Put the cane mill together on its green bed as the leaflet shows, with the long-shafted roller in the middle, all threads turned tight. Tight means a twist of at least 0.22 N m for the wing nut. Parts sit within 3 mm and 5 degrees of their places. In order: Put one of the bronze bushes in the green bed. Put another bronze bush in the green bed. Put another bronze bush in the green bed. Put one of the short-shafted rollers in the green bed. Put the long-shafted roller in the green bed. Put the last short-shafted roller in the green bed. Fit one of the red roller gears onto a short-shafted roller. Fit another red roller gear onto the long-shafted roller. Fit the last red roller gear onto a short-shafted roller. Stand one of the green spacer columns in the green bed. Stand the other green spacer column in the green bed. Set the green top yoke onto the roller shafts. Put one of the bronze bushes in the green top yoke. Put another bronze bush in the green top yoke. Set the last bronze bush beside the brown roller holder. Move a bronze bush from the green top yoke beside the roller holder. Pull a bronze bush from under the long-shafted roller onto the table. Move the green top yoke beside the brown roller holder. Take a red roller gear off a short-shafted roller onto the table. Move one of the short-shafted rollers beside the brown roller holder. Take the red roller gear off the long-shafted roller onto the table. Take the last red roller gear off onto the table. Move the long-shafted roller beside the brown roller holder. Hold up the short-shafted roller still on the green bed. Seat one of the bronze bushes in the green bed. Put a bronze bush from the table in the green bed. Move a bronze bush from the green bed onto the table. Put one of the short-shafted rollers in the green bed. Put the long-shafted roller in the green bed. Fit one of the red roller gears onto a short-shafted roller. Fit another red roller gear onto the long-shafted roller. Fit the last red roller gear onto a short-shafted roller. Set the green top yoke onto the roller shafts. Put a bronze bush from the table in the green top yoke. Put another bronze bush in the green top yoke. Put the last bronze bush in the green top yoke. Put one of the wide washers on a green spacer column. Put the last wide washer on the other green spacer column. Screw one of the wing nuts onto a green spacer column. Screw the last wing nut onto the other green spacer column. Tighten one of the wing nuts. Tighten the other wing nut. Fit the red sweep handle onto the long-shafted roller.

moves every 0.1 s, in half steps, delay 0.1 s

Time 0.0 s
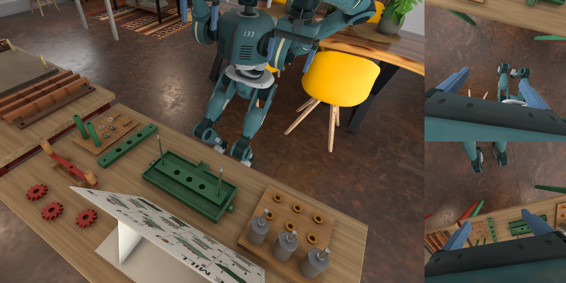C546 R489572459500600500584500445110e479543529 L559587421500600500417500556110e619554460

hold
R500496500 L500496500
R500484500e500484500 L500484500e500484500
R500468500e500466500 L500466500e500466500
R500454500e500458500 L500454500e498456500
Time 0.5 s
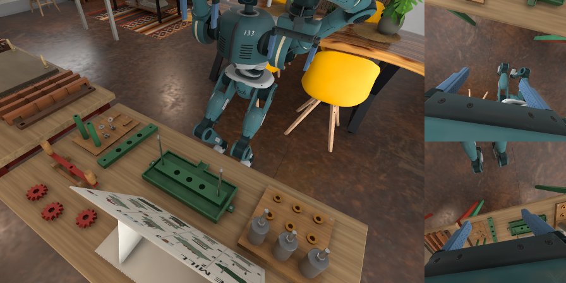C546 R489569459500600500584500445110e479540529 L559583421500600500417500555110e619550460

R500448500e502460496 L500450500e496456502
R500452500e502460496 L500452500e498456500
R500456500e502458498 L500456500e500458500
R500460500e500458500 L500460500e500458500
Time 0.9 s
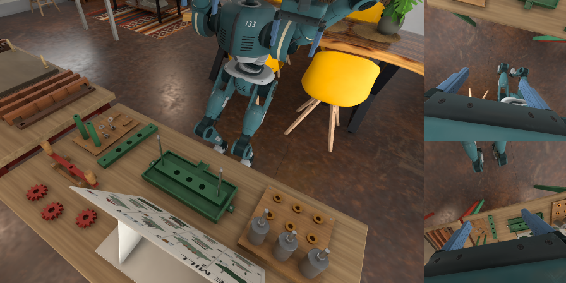C546 R489559459500600500584500445110e480533528 L559573421500600500417500556110e618543460

R500462500e500458502 L500462500e502460500
R500462500e498458502 L500462500e502460500
R500464500e498458502 L500466500e502460498
R500476500e496462504 L500476500e504468498
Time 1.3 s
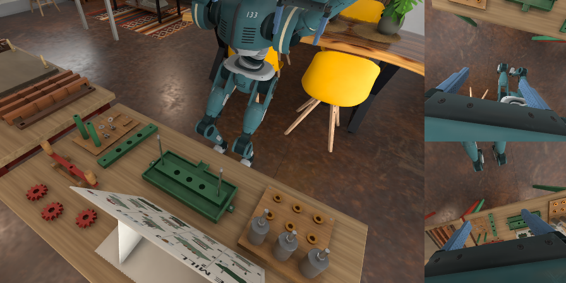C546 R489550459500600500584500445110e480524528 L559565421500600500417500556110e618534460

hold
hold
hold
hold
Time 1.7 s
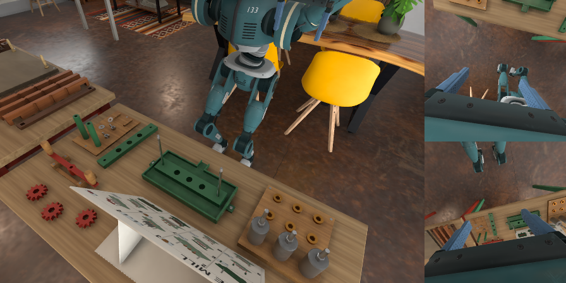C546 R489549459500600500583500445110e479519529 L559563421500600500417500555110e619530460

hold
hold
L504500500500498500500
L512500498500496500500
L524500495498494502500
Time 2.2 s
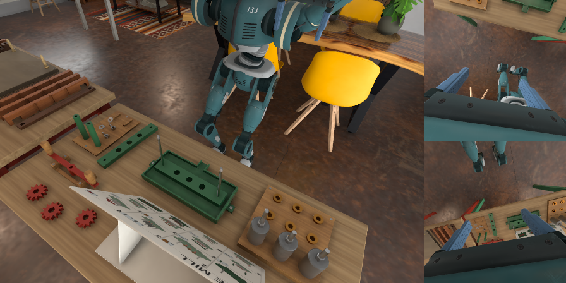C546 R489549459500600500583500445110e479519529 L560563421500600500416500555110e619530460

L534502493498490502500e524506511
L544504492500486502500e531508515
L552506492500482502500e537514517
L560512492498480504500e545520518
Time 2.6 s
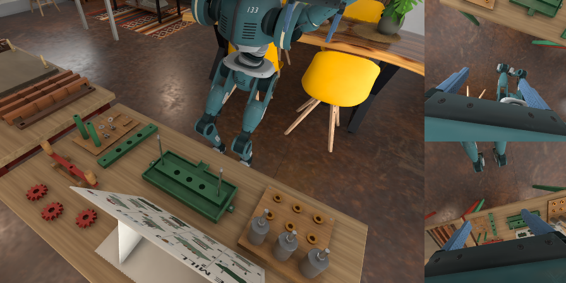C546 R489549459500600500584500445110e479519529 L568564419498600499412499547110e624532462

L566516492500480506500e549526520
L568522494502480506500e551532520
L568532496504478506500e551540518
L566540500504478508500e553546516
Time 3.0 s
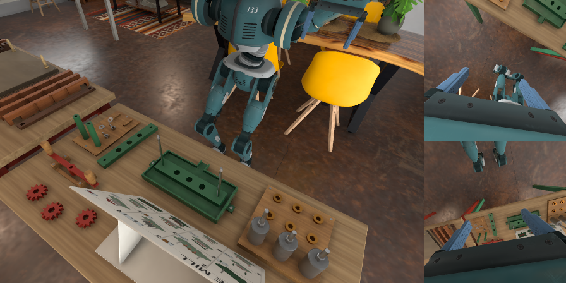C546 R489549459500600500583500445110e479519529 L582568418494600499406494533110e635538466

L560546502506480508500e553554514
L552554504508482508500e546560510
L540564505510484510500e542566506
L526568507510488510500e536570499
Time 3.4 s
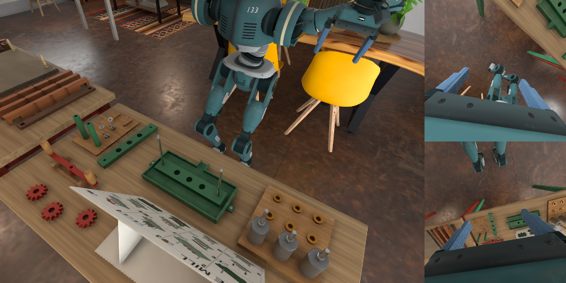C546 R489549459500600500583500445110e479519529 L594579418487599503403486519110e646550469

L512570508510494508500e528572491
L496570510512498508500e517574483
L480570511512500508500e509574478
L466566513510504506500e501570472
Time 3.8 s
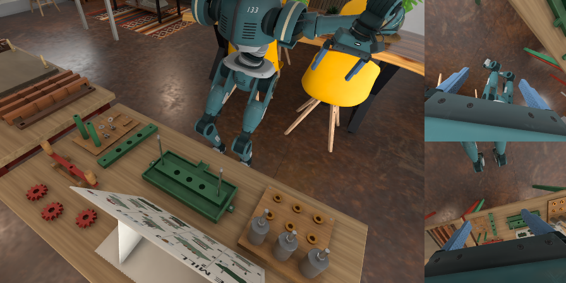C546 R489549459500600500583500445110e479519529 L595595420479597511403478513110e652566468

L454558514508508504500e491566462
L444552514506512502500e484560459
L439544516502516500500e474550455
L435536518500518498500e468544453
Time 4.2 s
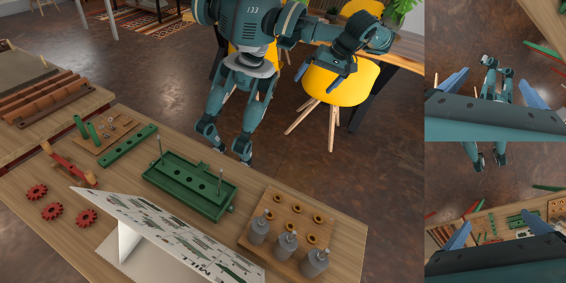C546 R489549459500600500583500445110e479519529 L584607423478596517405475519110e651580460

Re498496502 L433528520498518496500e462532453
L433522520496518496500e460520453
Re498500500 L435514520492520494500e456510454
L441510522490520492500e458502457
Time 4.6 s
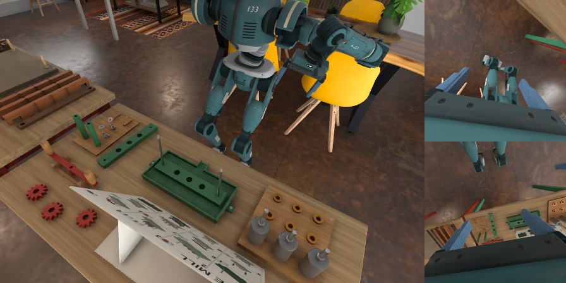C546 R489548459500600500584500445110e479519529 L570613428484597518408479533110e643587450

L449506520488518492500e461496461
L457504520490516492500e461492467
Re500500500 L463502517490514492500e463486471
Re500502500 L469500515488514492500e467482477
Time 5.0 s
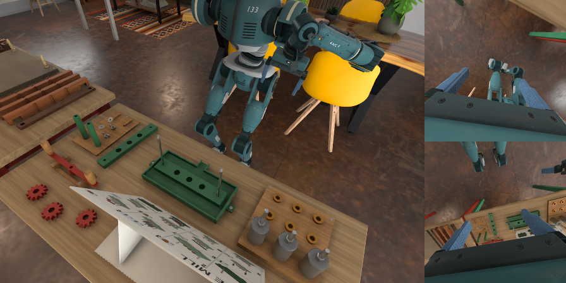C546 R489548459500600500584500445110e479519529 L559614432492599511412488546110e634587442

L474498511488512492500e471484481
L478498509490510494500e475484485
L484500509492506494500e482486489
L488500506494504496500e488488492
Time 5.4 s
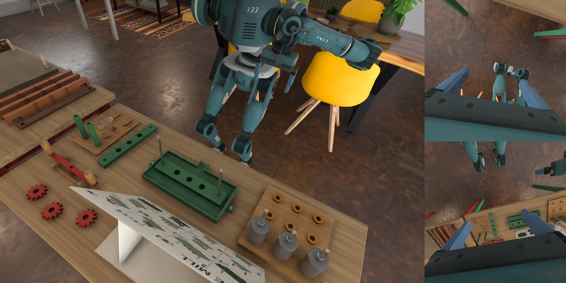C546 R489548459500600500583500445110e479519529 L554613434498600503416497554110e627583437

L492498504496504498500
hold
hold
L500500500500500500500
B503501501
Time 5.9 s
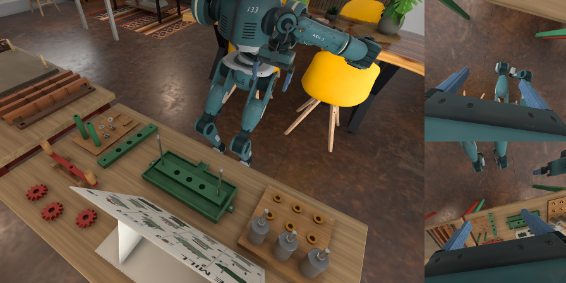C546 R489549459500600500583500445110e479519529 L553613435500600500417500556110e625581436

B511503503
B521506505
B530508508
B538510510
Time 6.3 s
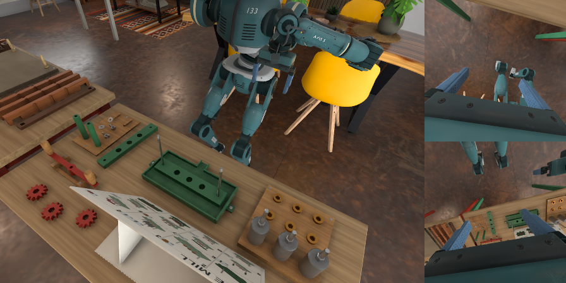C546 R488548453500600500584500446110e477519524 L552613429500600500416500555110e624581432

B545513512
B551515513
B557516515
B561517516
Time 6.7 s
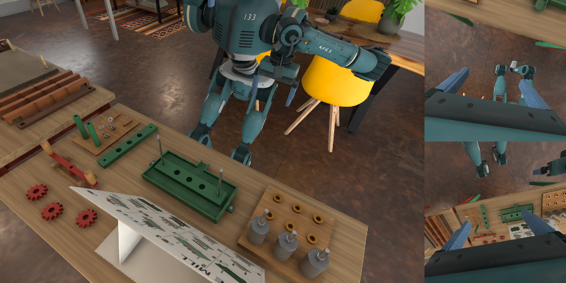C546 R485548430500600500586500449110e472519503 L550613409500600500414500552110e622581416

B564519517
B565519518
B566519518
B566519517
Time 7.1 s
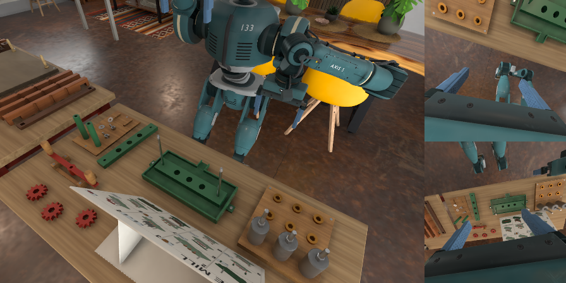C546 R482549399500600500589500454110e466519472 L548613382500600500412500547110e620581393

B564519517
B560518516
B556516515
B551514513
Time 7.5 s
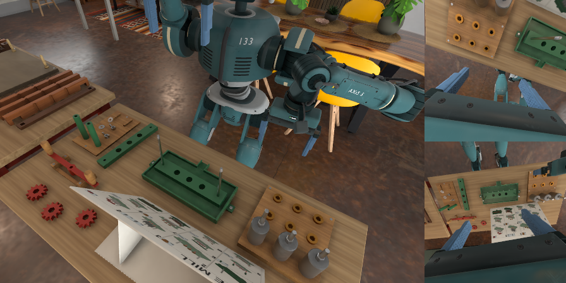C546 R481549369500600500591500458110e461519440 L548613355500600500409500543110e620581369

B544512512
B536510510
B528508507
B519506505
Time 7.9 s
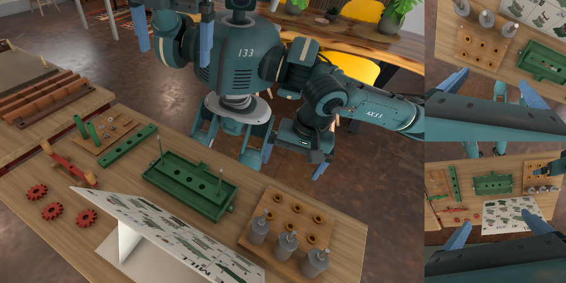C546 R481549349500600500592500461110e459519418 L549613337500600500408500539110e620581353

B510503503
hold
hold
hold
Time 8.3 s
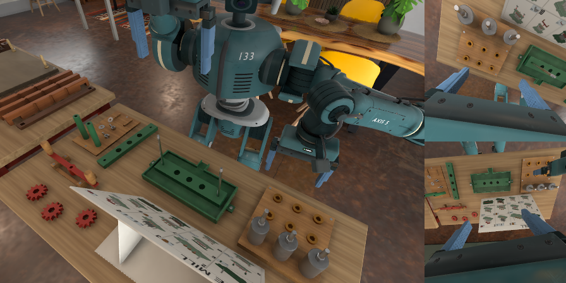C546 R482549345500600500592500462110e459519411 L549613334500600500408500539110e620581348

hold
hold
R496494504 L500494502500506500460
R492488506500502500500e490500500 L502490506500516500460
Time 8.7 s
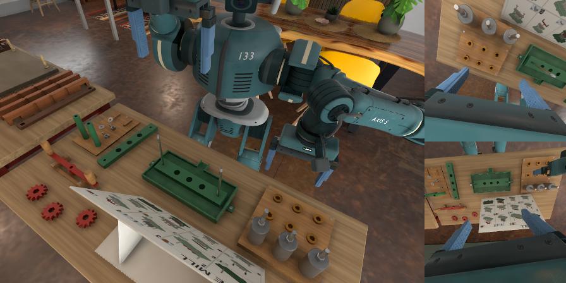C546 R482548345500600500592500462110e459519412 L549613334500600500408500539110e620581348

R486488512500506500500e476498505 L504502512500530500460
R479496519500508500500e465496515 L509520516500546500460
R469508527500508500500e453494526 L511544522500560500460
R465516533500510500500e447494534 L513566526500568500461
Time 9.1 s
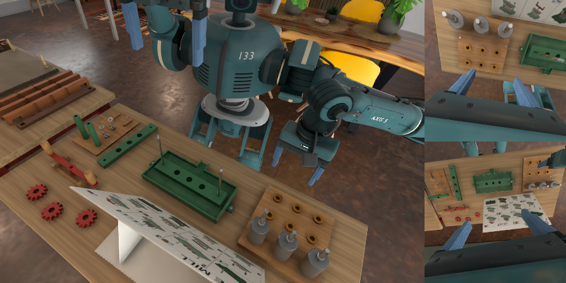C546 R478547348500600500591500458110e454518413 L550615336500600500422500563079e621582349

R459524537500512500500e437498536 L515582527500572500500
R457532540500512500500e433500540 L515590529500574500500
R451544542502512500500e427506541 L513594530500572500500
R448550546502514500500e423514543 L513592528498570500500
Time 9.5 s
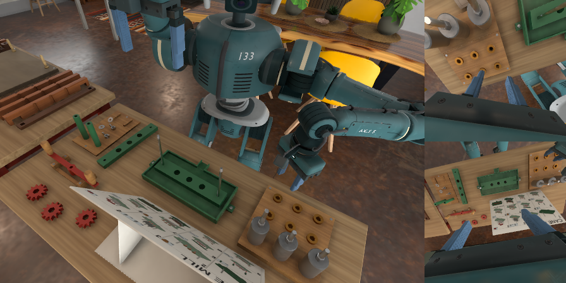C546 R469553357500600500587500450110e441518421 L553634343500600500466500594044e627587355

R444558550500514498500e418524545 L513582524498564500500
R442562552500514500500e418532547 L511570520500556500500
R442566552500514500500e419540543 L506550514500540500500
R444568550502514500500e423544541 L504534508500526500500
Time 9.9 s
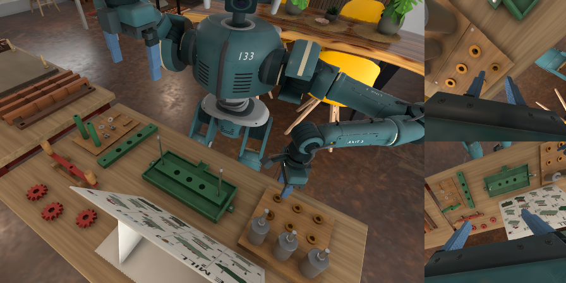C546 R456566367500600500581500441110e423523431 L556651348500600500510500600044e630590359

R444570550502514500500e430546545 L502520504500516500500
R446570550500514500500e431556542 L502512502500508500500
R446572550500514500500 L500506500
R446572550502514500500
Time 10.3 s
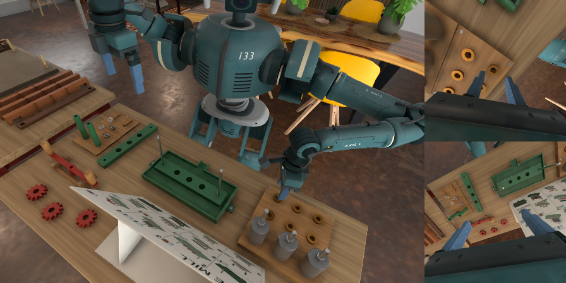C546 R444581378500600499574499433110e407533441 L556655348500600500520500598044e631591360

R448570550502514500500e448570546
R448570548500514500500
R444572548500514502500
R446572548502514500500
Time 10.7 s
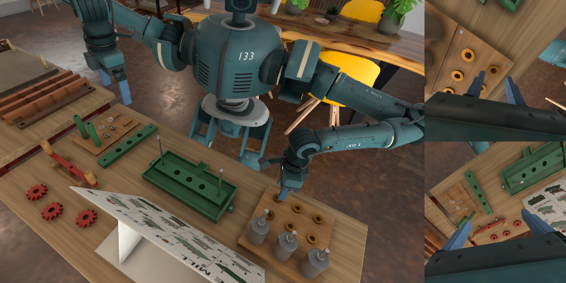C546 R432597389500600499566499425110e395548451 L556655348500600500520500598044e631591360

R452568546502514500500e472584551
R457558540500512500500
R469544529500510502500
R481530517500506502500
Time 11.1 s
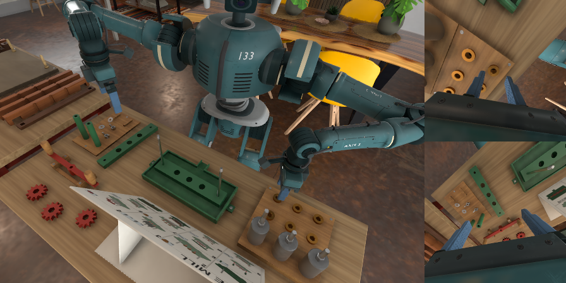C546 R422611398501600500559499419110e389566463 L556655348500600500520500598044e631591360

R490518508
R494512504
hold
R500502500500502500500
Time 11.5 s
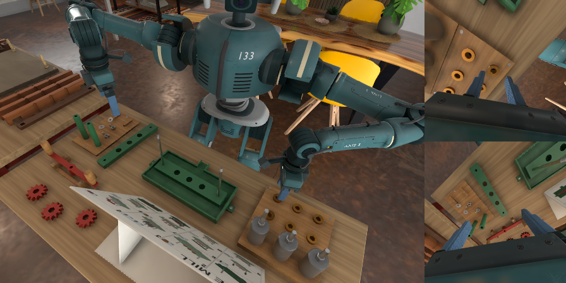C546 R420615399500600500557500418110e389571467 L556655348500600500520500598044e631591360

hold
hold
L500508498
L498518494
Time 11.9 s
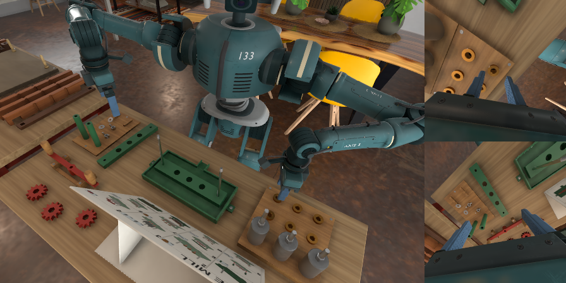C546 R420615399500600500557500418110e389571467 L556655348500600500520500598044e631591360

L498528494
L498534496
L500530498
L500522498
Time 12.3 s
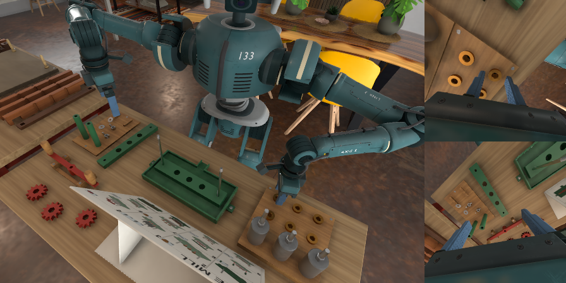C546 R420615399500600500557500418110e389571467 L556661347500600500520500598044e630593359

L500514500
L500508500
hold
hold
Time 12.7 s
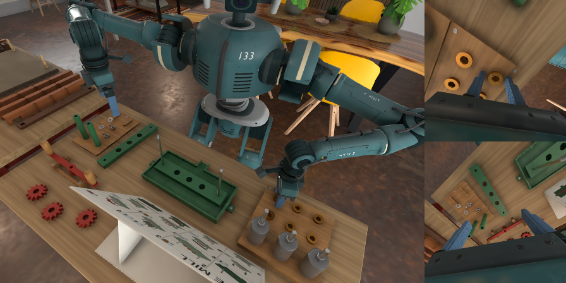C546 R420615399500600500557500418110e389571467 L556664347500600500520500598044e629594358

L500500500500500498460
L500500500500500498460
L500500500500500500460
hold
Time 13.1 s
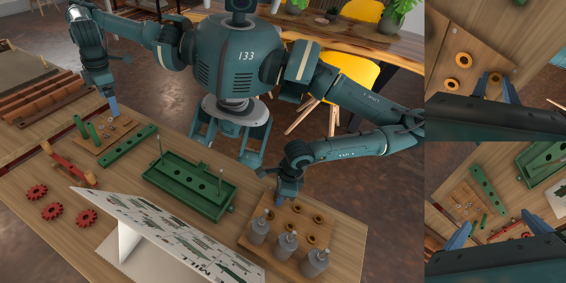C546 R420615399500600500557500418110e389571467 L556664347501600500520500598029e629594358

hold
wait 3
L500488500
L500474500
L498464502
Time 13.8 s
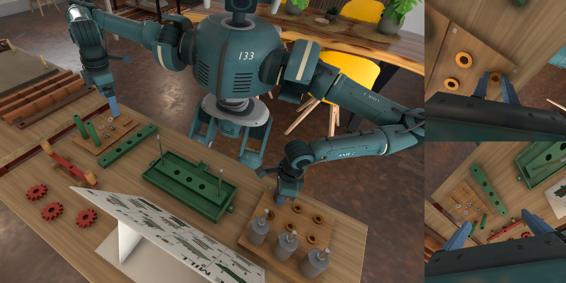C546 R420615399500600500557500418110e389571467 L556662347500600500520500598028e629594358

L496460504
L490462508500502500500
L484466513
L475474517500504500500
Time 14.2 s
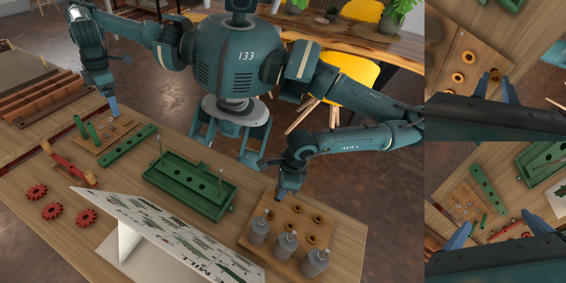C546 R420615399500600500557500418110e389571467 L555655348500600500521500598028e629592358

L467478521500504500500
L459480525500506500500
L449482528500506500500
L439486530500508500500e432506442
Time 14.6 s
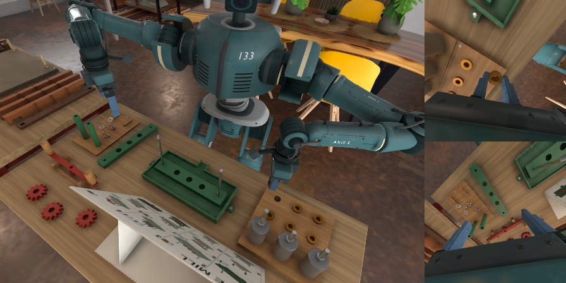C546 R420615399500600500557500418110e389571467 L548650353500600500524500597028e623593352

L431490532502508500500
L423494533502508500500
L419496533500510502500
L413498531500510502500
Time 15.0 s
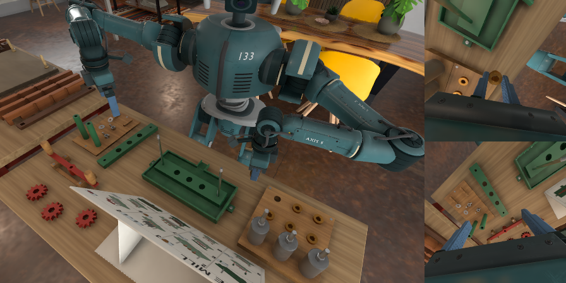C546 R420615399500600500557500418110e389571467 L534647359501600500529500596028e606596339

L409498527500510500500
R500500500 L405500523500510500500
L405502521500510502500
L405504519500510502500
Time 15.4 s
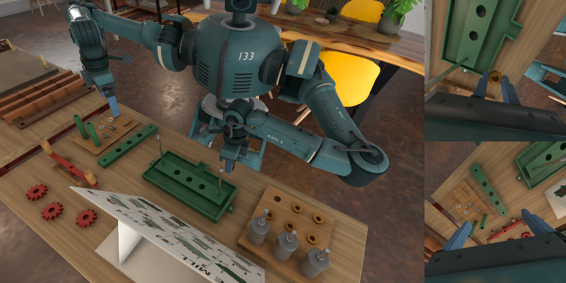C546 R420615399500600500557500418110e389571467 L514647365501600500537500593028e581599331

L402504516500510502500
L402506510500510500500
L406506505500510500500
L412508501500510502500
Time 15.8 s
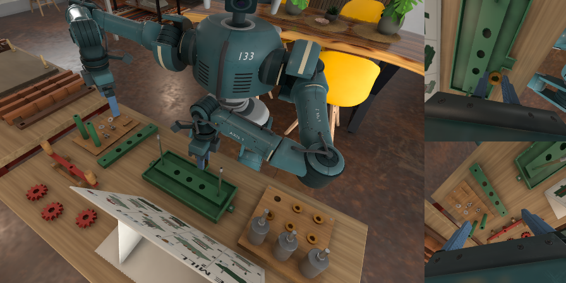C546 R420615399500600500557500418110e389571467 L493648369501600500544500590028e558600331

L420508497500510502500
L436510494500508502500
L456510494500506502500
L476510495
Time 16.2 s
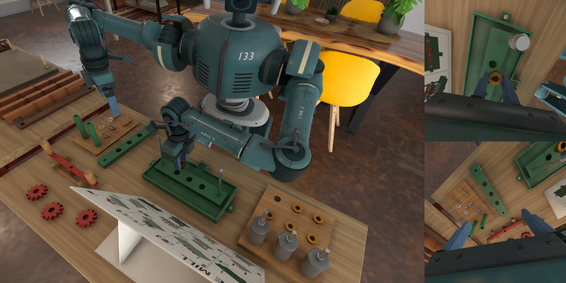C546 R420615399500600500557500418110e389571467 L476650369501600500550500587028e543601335

L490508496
hold
hold
L500500500
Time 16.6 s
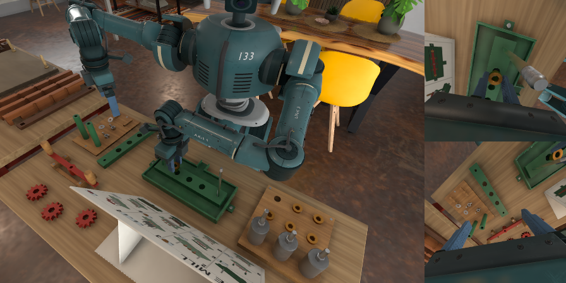C546 R420615399500600500557500418110e389571467 L472652368500600500551500586028e541601336

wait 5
L502502502498500500500
L504506504
L504508504498500498500
L504510502
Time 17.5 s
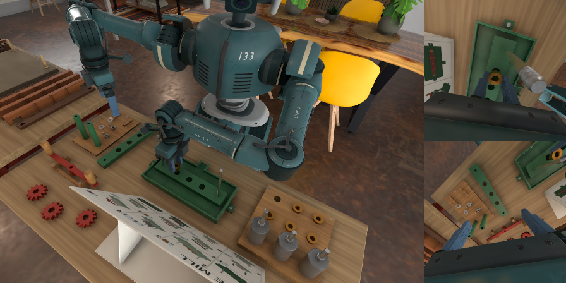C546 R420615399500600500557500418110e389571467 L473652368500600499551501586028e541602336

L502510500
L500510500e500498500
L500510500
L500508500500494500500
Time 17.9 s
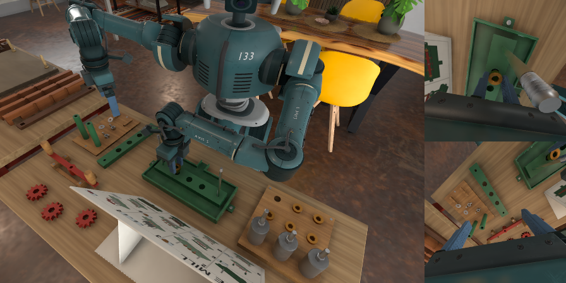C546 R420615399500600500557500418110e389571467 L473655369501600499551501586028e541602336

L500506500500484500500
L500506500500474500500
L500504500500468500500
L500504500500468500500
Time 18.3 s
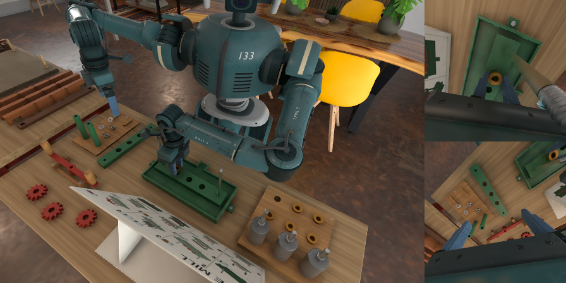C546 R420615399500600500557500418110e389571467 L473656369501600499541501591028e541603337

L500506500500472500500
L500508500500480500500
L500508500500490500500
L500510500
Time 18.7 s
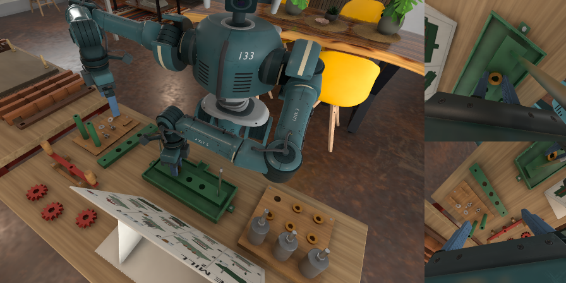C546 R420615399500600500557500418110e389571467 L473658369501600499522501598028e541605337

L500510500
L500508500
L500508500
L500506500
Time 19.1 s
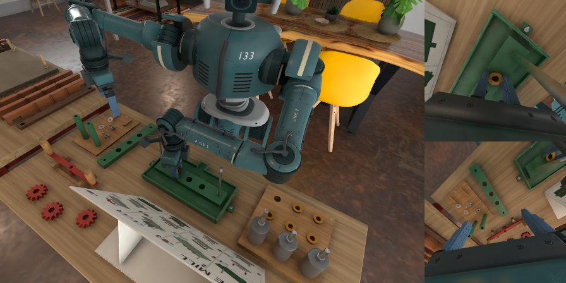C546 R420615399500600500557500418110e389571467 L473660369501600499520501598028e541606337

hold
hold
L500500500
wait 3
L500500500500500500513
hold
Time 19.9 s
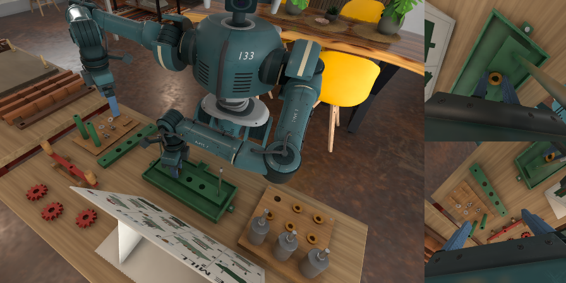C546 R420615399500600500557500418110e389571467 L473660369501600499520501598028e541606337

hold
hold
L500496500
L500486500
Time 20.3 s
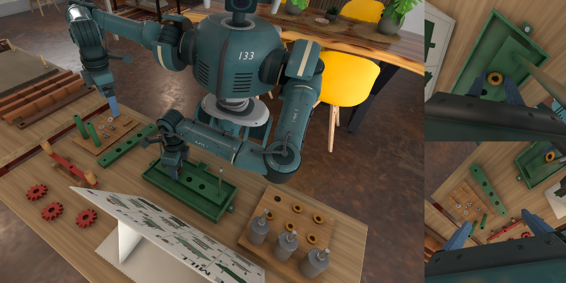C546 R420615399500600500557500418110e389571467 L473660369501600499520501598041e541606337

L502474500
L504464502
L510458502500500500503
L516460501
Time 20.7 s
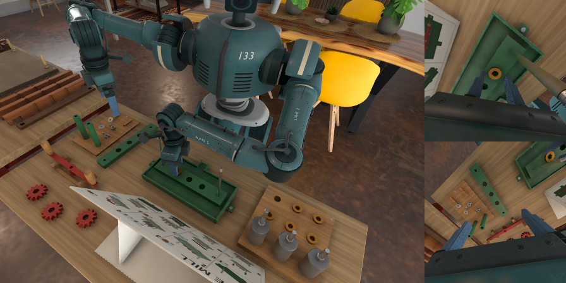C546 R420615399500600500557500418110e389571467 L474653369501600499520501598044e542603336

L522464501
L528470501
L534474501
L542478498
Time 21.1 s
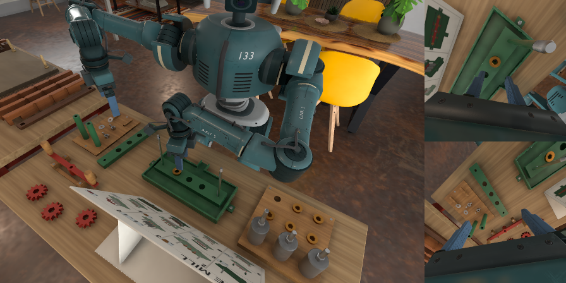C546 R420615399500600500557500418110e389571467 L479646369501600499520501598044e544601335

L548480496
L552486496500500500500
L556490494
L564494492500502500500
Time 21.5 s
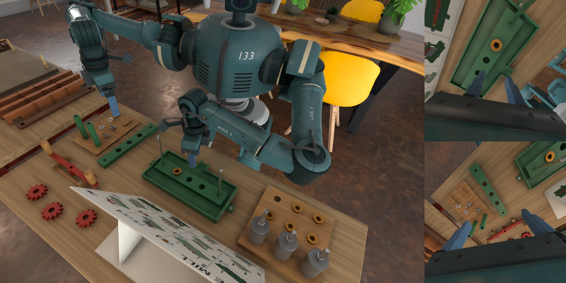C546 R420615399500600500557500418110e389571467 L490643368501600499520501598044e553599332

L570496489
L576500487
L581504483
L585508481500500500500
